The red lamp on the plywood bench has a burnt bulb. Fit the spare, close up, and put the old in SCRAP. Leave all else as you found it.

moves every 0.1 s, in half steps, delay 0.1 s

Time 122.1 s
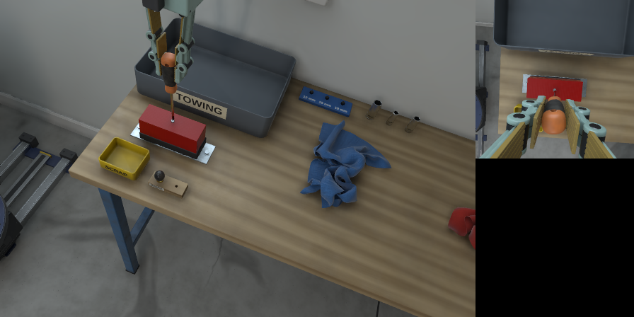C553 R486635408500600500594500466032e386487400

R499500498500418500500
R502500499500418500500
R502500499500418500500
R500498500500418500500
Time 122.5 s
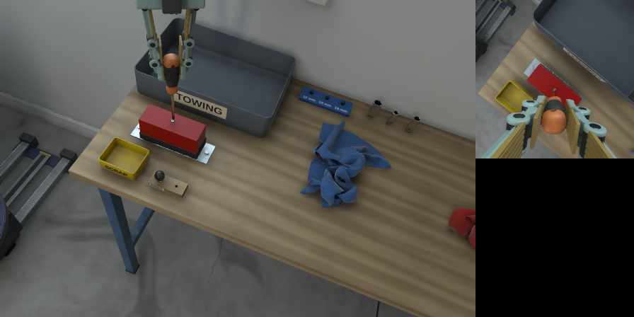C553 R486635408500600500598500519032e386487400

R500498500500418500500
R500500500500420500500
R500502500498418501500
R500500500500418500500
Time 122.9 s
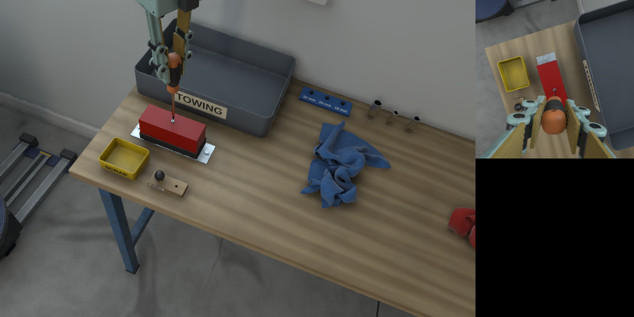C553 R486635408500600500571500571032e386487400

R500498500500418500500
R502498499500418500500
R500500500500418500500
R500502500500418500500
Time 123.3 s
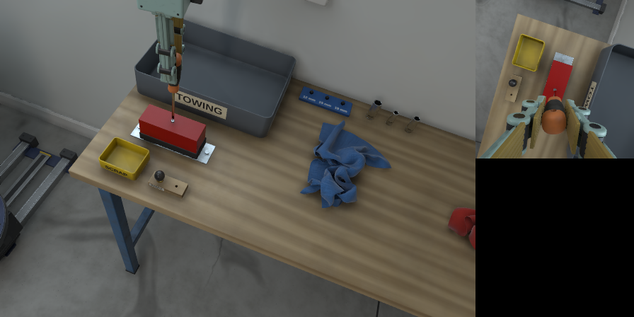C553 R486635408500600500510500599032e386488400

R500500500500418500500
R500498500500418500500
R500498500500418500500
R501500502500418500500
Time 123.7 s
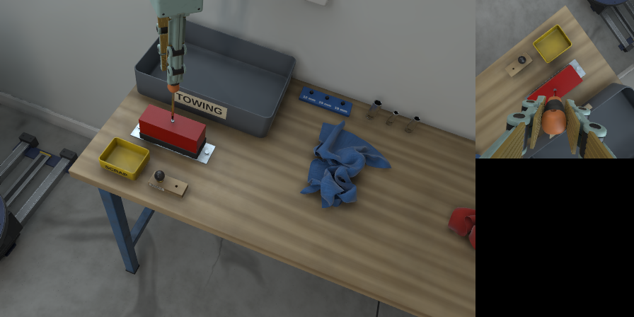C553 R486635408500600500452500588032e387488400

R501500502500418500500
R500500500500418500500
R500500500500418500500
R500500500500418500500
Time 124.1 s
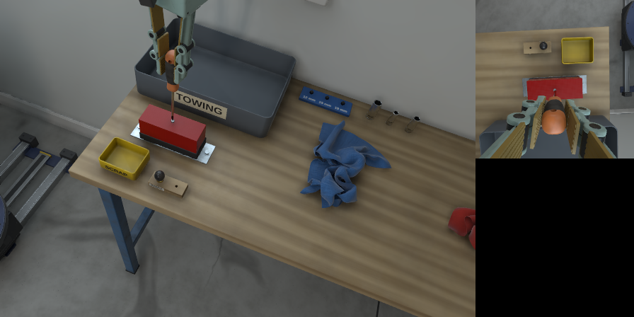C553 R486635408500600500411500545032e387488400

R500500500500418500500
R500498500500418500500
R500500500502420499500
R500506500502444499500
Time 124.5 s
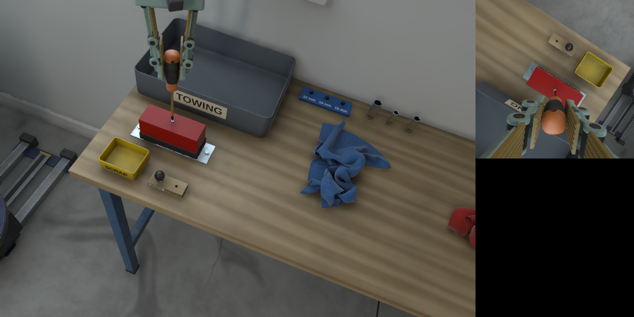C553 R486635408500600500400500494032e387488400

R500514500
R500512500500522500500
R500506500500560500500
R500504500500580500500
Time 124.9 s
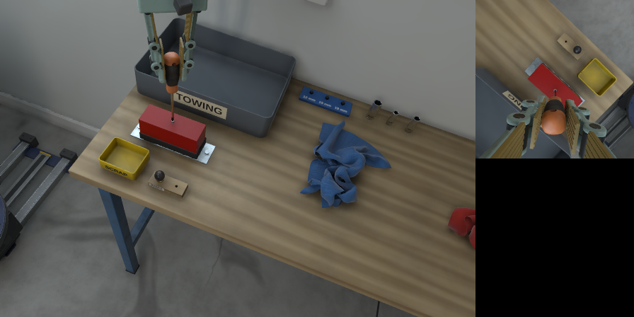C553 R486637408500600500402500481032e387488400

R500504500500584500500
R500504500500582500500
R500504500500584500500
R500504500500584500500
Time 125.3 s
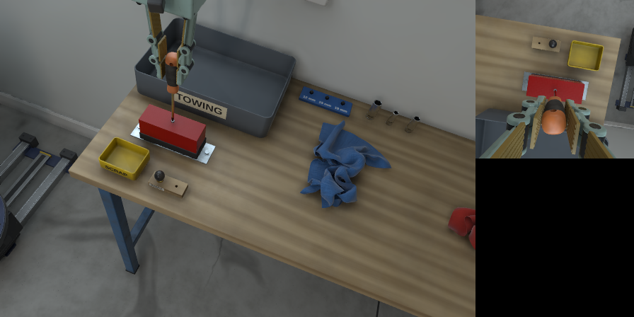C553 R486637408500600500405500533032e387488400

R500504500500584500500
R500504500500584500500
R499504498502584499500
R500504500502584499500
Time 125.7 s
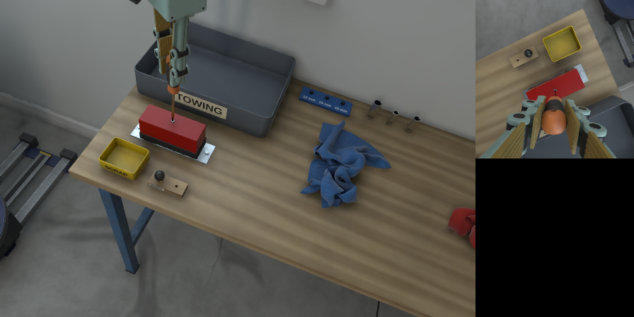C553 R486637408500600500441500581032e387488400

R498504501500584500500
R500504500500584500500
R500504500500584500500
R500504500502584499500
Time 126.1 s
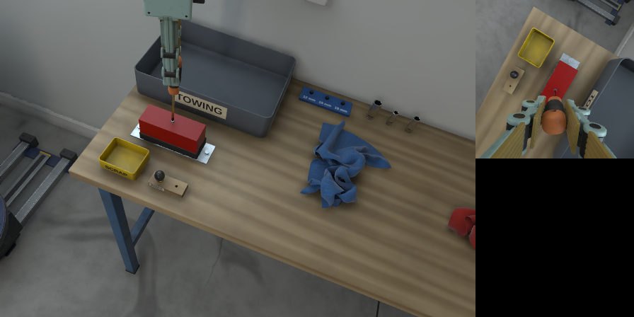C553 R486637408500600499505501600032e387488400

R500504500502584499500
R500504500502584499500
R500504500502584499500
R500504500500584500500
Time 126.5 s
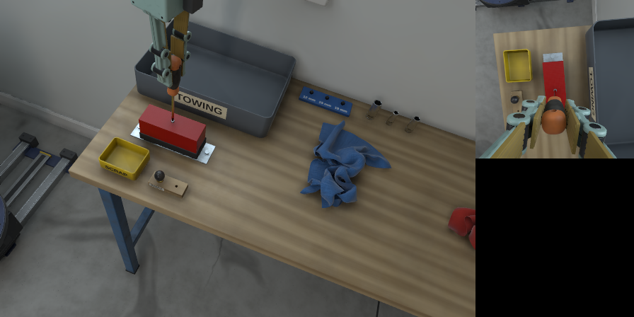C553 R486637408500600500561500580032e387488400

R501504502500584500500
R499504503499584498500
R498504501501584497500
R500504500501584497500
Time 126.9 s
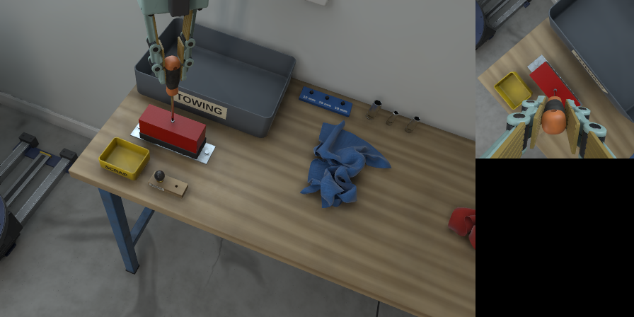C553 R486637408499600499592501538032e387489400

R502504499502584499500
R503504501500584500500
R501504502499584498500
R500504500501584497500
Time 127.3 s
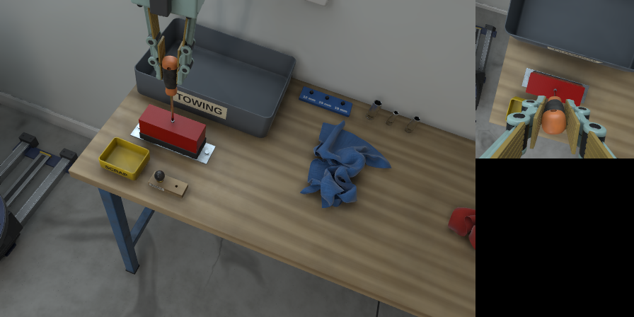C553 R486637408499600500596501472032e387489400

R500504500501584497500
R502504499502584499500
R503504501499584498500
R503504501499584498500
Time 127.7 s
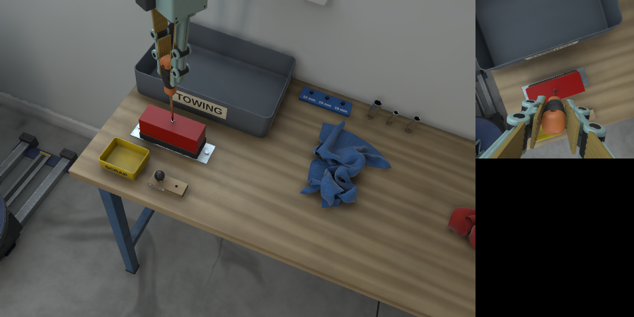C553 R486637408499600500563501422032e387488400

R500504500499562498500
R500504500499530498500
hold
hold
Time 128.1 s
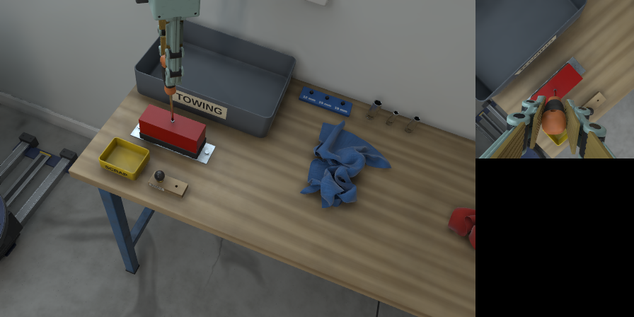C553 R486637408500600500532500405032e387488400

R502502499500502500500
R502496499
R500488500499496498500
R499488498499466498500
